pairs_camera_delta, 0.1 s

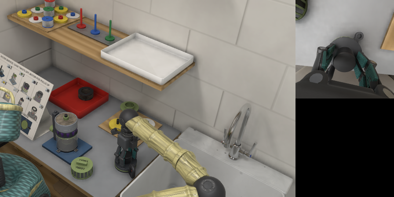R -100 273 1686, -9 81 58, 70 -36 62, 66. Base. Camera 1261, 10 -81 -58

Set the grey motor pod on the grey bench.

position x=-1 y=+0 z=+0 rotation rx=+0.0 ry=-0.1 rz=-0.1 grip=+8 | base forward=+0 left=+0 turn_left=+0.0
